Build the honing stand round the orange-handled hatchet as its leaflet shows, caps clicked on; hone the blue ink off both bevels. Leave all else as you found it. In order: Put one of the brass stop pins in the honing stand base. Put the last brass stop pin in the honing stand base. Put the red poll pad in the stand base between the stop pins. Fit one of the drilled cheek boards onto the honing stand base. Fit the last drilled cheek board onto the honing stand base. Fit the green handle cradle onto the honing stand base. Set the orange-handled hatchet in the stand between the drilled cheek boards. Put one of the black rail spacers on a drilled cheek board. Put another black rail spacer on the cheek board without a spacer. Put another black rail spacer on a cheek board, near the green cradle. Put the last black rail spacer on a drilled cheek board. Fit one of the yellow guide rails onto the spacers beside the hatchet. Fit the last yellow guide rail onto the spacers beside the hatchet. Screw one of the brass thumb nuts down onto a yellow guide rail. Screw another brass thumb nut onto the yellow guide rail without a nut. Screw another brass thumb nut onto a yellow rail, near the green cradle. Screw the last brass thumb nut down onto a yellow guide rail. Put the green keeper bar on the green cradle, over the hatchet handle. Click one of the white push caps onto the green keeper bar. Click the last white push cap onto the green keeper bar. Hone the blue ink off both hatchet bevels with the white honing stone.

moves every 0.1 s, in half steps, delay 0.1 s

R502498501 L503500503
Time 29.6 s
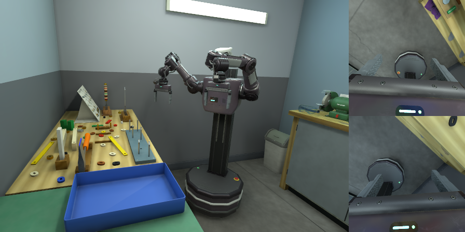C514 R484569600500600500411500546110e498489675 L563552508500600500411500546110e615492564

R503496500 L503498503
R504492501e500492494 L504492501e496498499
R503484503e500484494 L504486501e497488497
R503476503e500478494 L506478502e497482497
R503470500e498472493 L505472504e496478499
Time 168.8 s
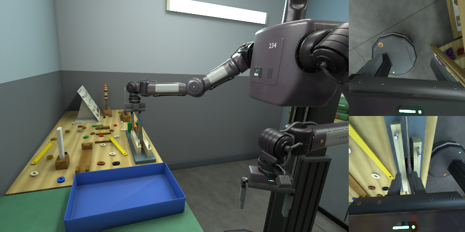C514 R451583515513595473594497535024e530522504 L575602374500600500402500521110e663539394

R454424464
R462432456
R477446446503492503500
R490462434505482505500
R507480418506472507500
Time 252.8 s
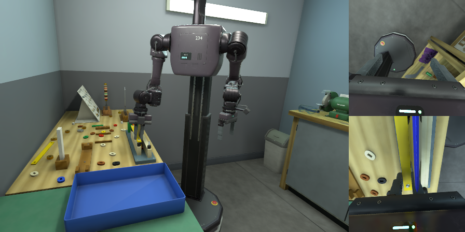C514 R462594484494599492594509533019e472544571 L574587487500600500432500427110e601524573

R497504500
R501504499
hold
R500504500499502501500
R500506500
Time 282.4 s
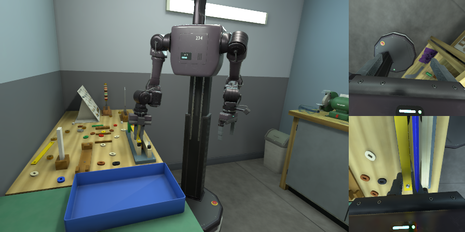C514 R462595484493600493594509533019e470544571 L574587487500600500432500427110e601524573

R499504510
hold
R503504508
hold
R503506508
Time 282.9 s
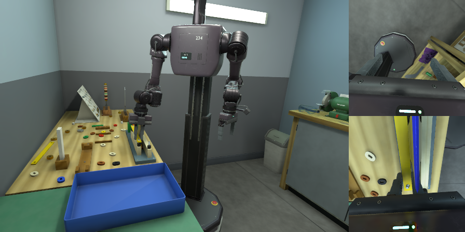C514 R462595485492599493594509533019e470544571 L574587487500600500432500427110e601524573

R506506509
R507506510
R508506509
R507506507
R506504503499498499500
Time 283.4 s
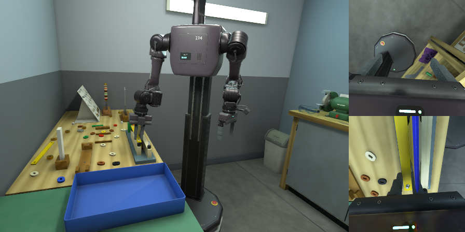C514 R462595485492599493594510533019e469544571 L574587487500600500432500427110e601524573

R504504501
R501504499499496499500
R500504497
R499504499499500499500
R497504497497502500500
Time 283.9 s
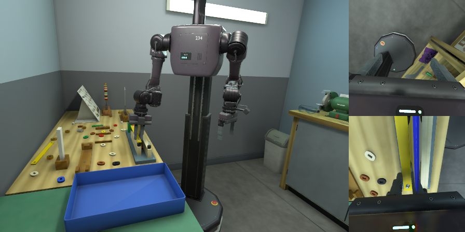C514 R462595484493600493594509534019e471544571 L574587487500600500432500427110e601524573

R497504500499504501500
R499504501499504501500
R500504497
R501504496
hold
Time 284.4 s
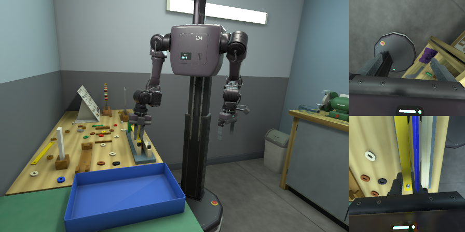C514 R462595484493599493594509532019e471544570 L574587487500600500432500427110e601524573

R500504497
R500504494
hold
R500502492
R499502490
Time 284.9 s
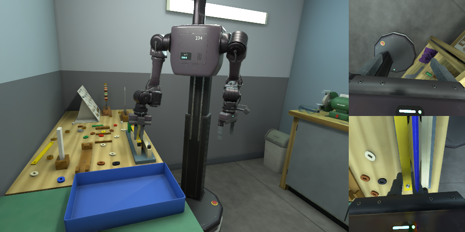C514 R462595484493600493594509532019e470544570 L574587487500600500432500427110e601524573

R497502489
R496504493
R496504496500500500500
R496506499501500499500
R496506501503500500500
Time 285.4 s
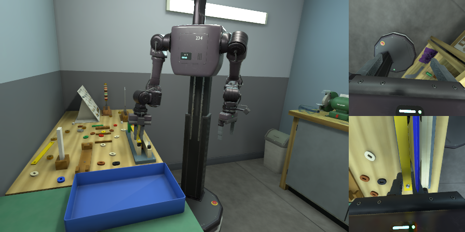C514 R462595484494600494594507533019e471544570 L574587487500600500432500427110e601524573

R496506501503498500500
R499506501
R499508501501498499500
R497506503501500499500
hold
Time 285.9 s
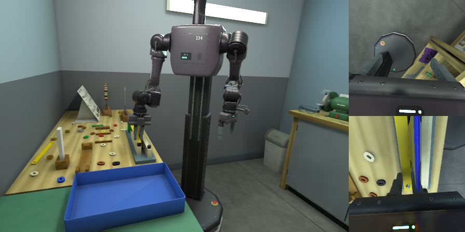C514 R462595484495600496594506533019e470544569 L574587487500600500432500427110e601524573

hold
R499506504503502500500
hold
hold
R499504501
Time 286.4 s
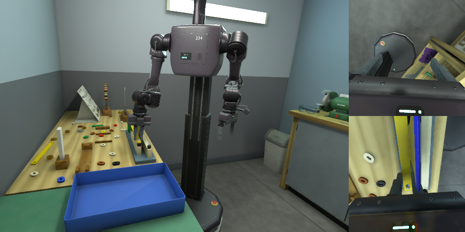C514 R462595484495600498594506533019e469544569 L574587487500600500432500427110e601524573

hold
R499504504
R499504504500500500500
R499504504500498500500
R499506504500496500500
hold
R499504504
R500504506
R501504504
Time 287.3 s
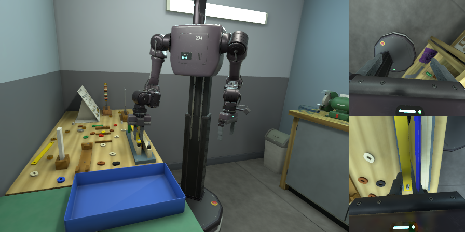C514 R462595484495600498594506534019e469544569 L574587487500600500432500427110e601524573

hold
R500506503
R501506501
R500504500
R497504500
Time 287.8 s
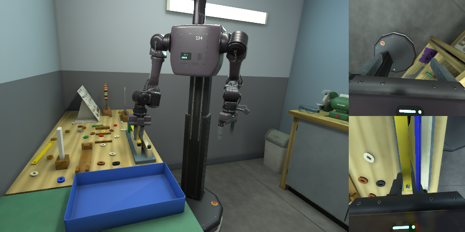C514 R462595485494600498594506534019e468544568 L574587487500600500432500427110e601524573

hold
R497504500
R494504500
R496504501
R494504503
hold
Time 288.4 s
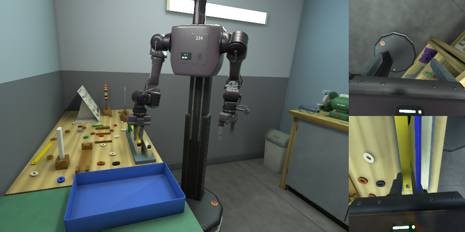C514 R462596484495600498594505534019e469544568 L574587487500600500432500427110e601524573

R494504506
R496504507
R497504506
R499506507
R500504508
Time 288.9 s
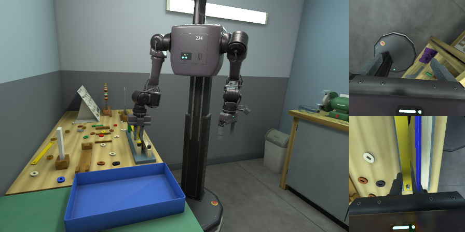C514 R462596484495600498594505534019e469544569 L574587487500600500432500427110e601524573

hold
R501506507
R504506507
R503506506
R501506504
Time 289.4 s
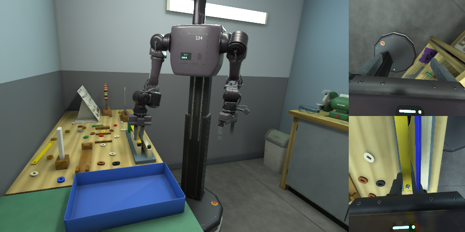C514 R462595485494600498594506534019e468544569 L574587487500600500432500427110e601524573

R501506501
R501504501499500499500
R500504500
R499504496
R499504496
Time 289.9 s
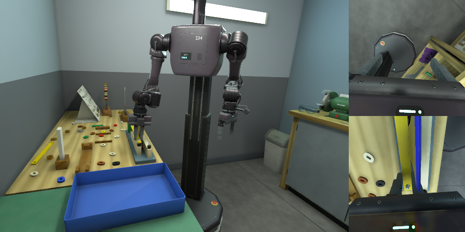C514 R462595484495600498594505534019e469544568 L574587487500600500432500427110e601524573

R497504497
R497504497
R494504497
R493504499
R492504500
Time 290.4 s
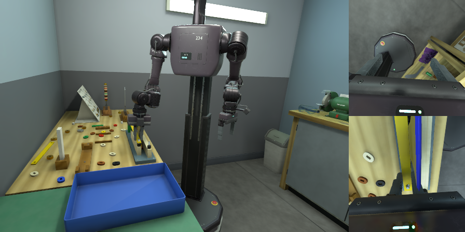C514 R462596484495600498594505534019e469544568 L574587487500600500432500427110e601524573

R490504499
R489504500
R486504503
R484504504
R484504504
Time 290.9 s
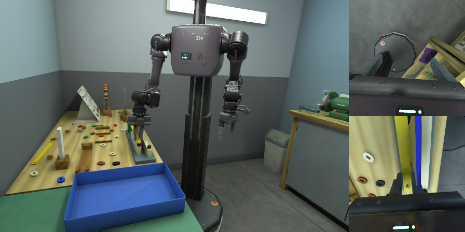C514 R462596484496600498594505534019e470544568 L575587487500600500432500427110e601524573

R486504506499500501500
R489504506499504501500
R493506504497506503500
R497506503497506503500
R500504503
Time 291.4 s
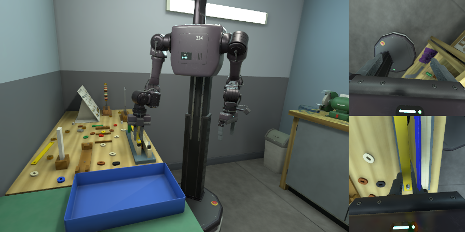C514 R462596484495600499595505532019e469544568 L574587487500600500432500427110e601524573

R501504501499500501500
R501506501499494501500
R501506501500490500500
R501504501499492499500
hold
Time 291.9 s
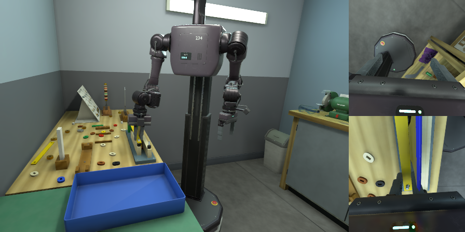C514 R462596485495600499594506535019e468544568 L574587487500600500432500427110e601524573

R500504503
R501504504
R504504504
hold
R507504507
hold
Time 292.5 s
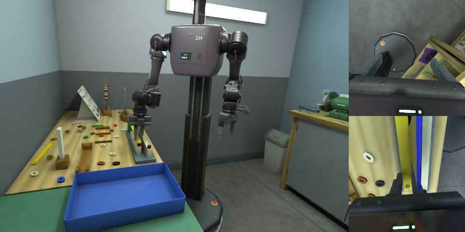C514 R462596485495600499594506535019e468544568 L574587487500600500432500427110e601524573

R513504507
hold
R517504509
R513504507500496500500
R503498503500500500500
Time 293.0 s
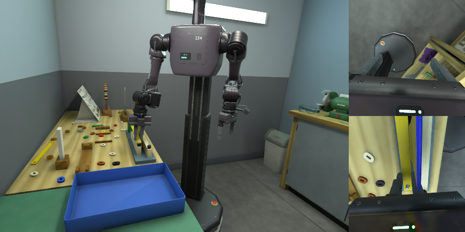C514 R462596485493600499593507535019e467543569 L574587487500600500432500427110e601524573

hold
hold
hold
hold
R503484503
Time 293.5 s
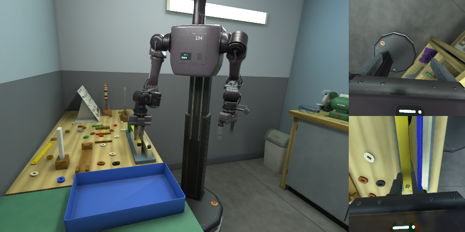C514 R462595485494600498594507534019e467543569 L574587487500600500432500427110e601524573

R503468503
R496466504499500496500
R487474507499500493500
R479484510496500490500
R473490510494500489500
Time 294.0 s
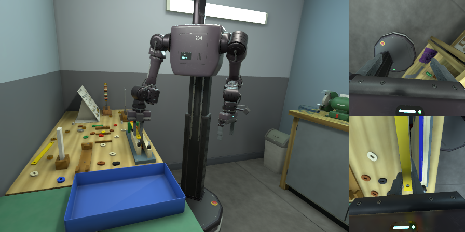C514 R460589485498600497594503535019e466543570 L574587487500600500432500427110e601524573

R483496508
hold
R499500501
hold
hold
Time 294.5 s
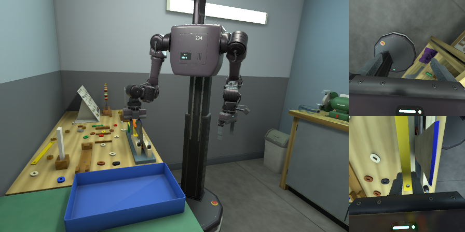C514 R457588487502600495594500535019e468543571 L574587487500600500432500427110e601524573

R504500501
R510502499
R511504497
R510504496500502500500
R510504499
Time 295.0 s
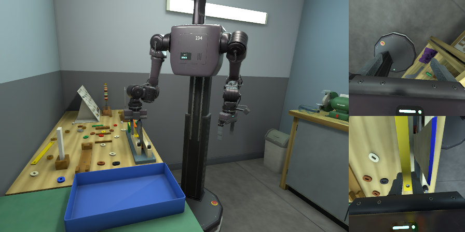C514 R458589486502600495594500534019e469544570 L574587487500600500432500427110e601524573

R510504499
R511504497
R511504497
R510504499
R508504497
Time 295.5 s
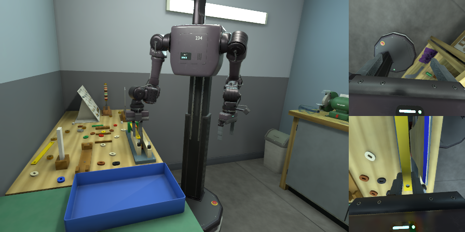C514 R461591485502600495594500534019e470544569 L574587487500600500432500427110e601524573

R504506499
R501508501
R499510501501500496500
R499510501503500492500
R499508501503500489500
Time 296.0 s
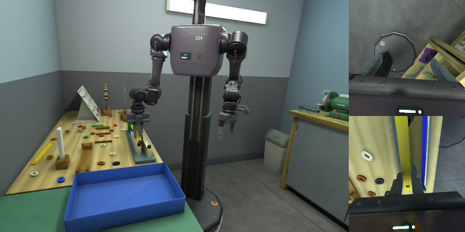C514 R462593484504600496594497534019e474544568 L574587487500600500432500427110e601524573

R499508501503500492500
R499508501501500496500
R499508501
R499508501
R499508501
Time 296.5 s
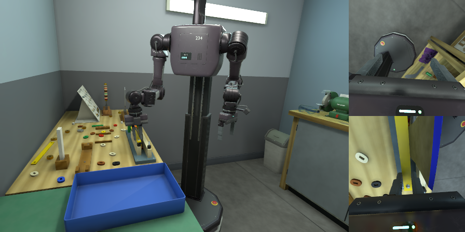C514 R462595484510599498594491534019e478545566 L574587487500600500432500427110e601524573

R501510501497500508500
R500500500500500500500
R499500501
hold
hold
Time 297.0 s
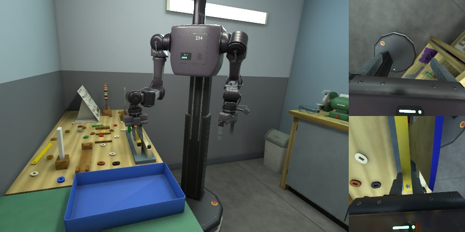C514 R462595484511599498594490534019e477545566 L574587487500600500432500427110e601524573

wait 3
R500502500
hold
R500504500
hold
hold
R500506503
hold
R501504501
R501504499
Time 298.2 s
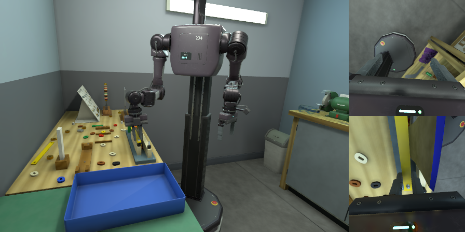C514 R462595484511599499594490534019e477545565 L574587487500600500432500427110e601524573

hold
R500504500
R499504499
R497504500
hold
R497506503
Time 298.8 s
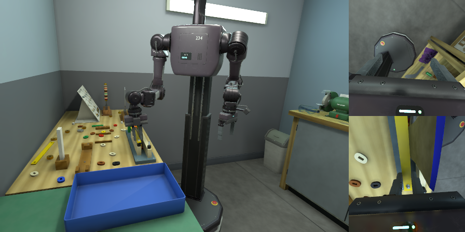C514 R462595484511599499594490534019e478545565 L574587487500600500432500427110e601524573

hold
R497504503
R497504506
R500504506
hold
R501506504
R504504504
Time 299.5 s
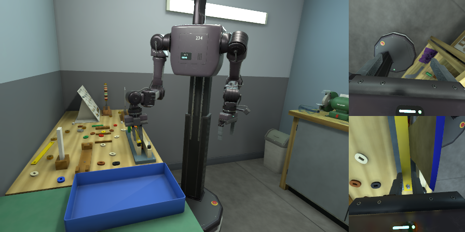C514 R462595484510599499594490534019e477545566 L574587487500600500432500427110e601524573

hold
R503504500
hold
R503506500
R503506497
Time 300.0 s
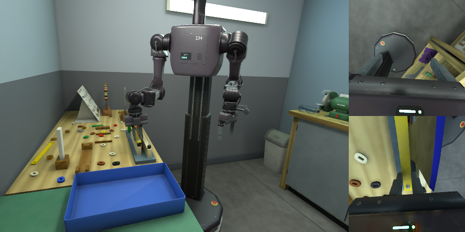C514 R462595484511599499594490534019e477545565 L574587487500600500432500427110e601524573

R500506497
R499504496
hold
R499504493
R497504494
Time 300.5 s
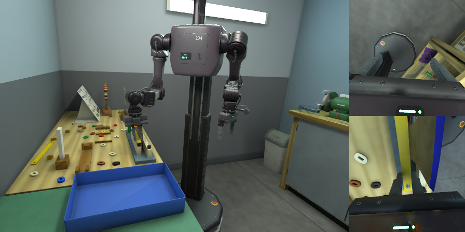C514 R462596484511599499594490533019e477545565 L574587487500600500432500427110e601524573

R496504496
R496504499
R497506500
R497504503497502503500
R499504504
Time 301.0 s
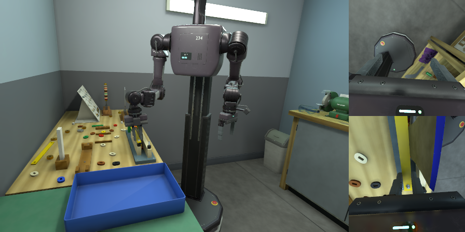C514 R462595484511599498594490533019e478545565 L574587487500600500432500427110e601524573

R500506506
R501504507499500501500
hold
R500504506
R500506506
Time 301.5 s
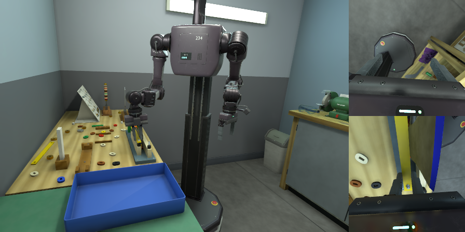C514 R462595484510599499594491533019e477545566 L574587487500600500432500427110e601524573

R500506508
R500504508
R499504510
R500506511
R501506513
R503506514500498500500
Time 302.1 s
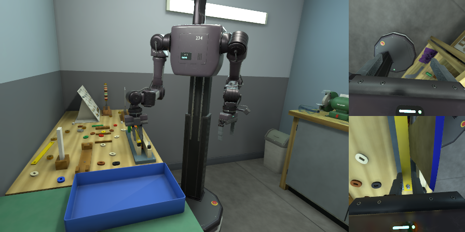C514 R462595485510599498594491533019e477545567 L574587487500600501432500427110e601524573

R503506514
R503508511
R504508507
R504510507503500500500
hold
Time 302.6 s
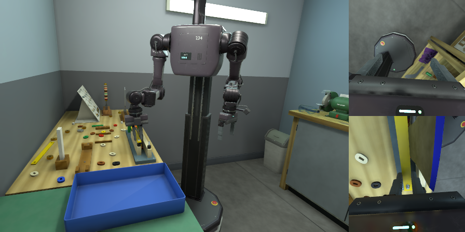C514 R462595485510600498594491534019e477545566 L574587487500600500432500427110e601524573

R504508507
hold
hold
R504506507
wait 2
R504504507
R507502510
R508498511
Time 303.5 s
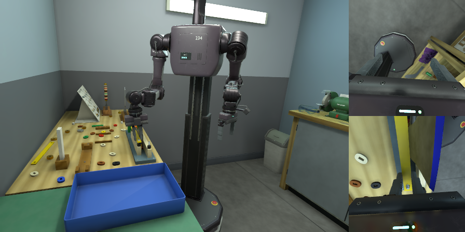C514 R462595485510600498594491533019e477545566 L574587487500600500432500427110e601524573

R511500511
R511504511
R511506511
R511508511
R510508510
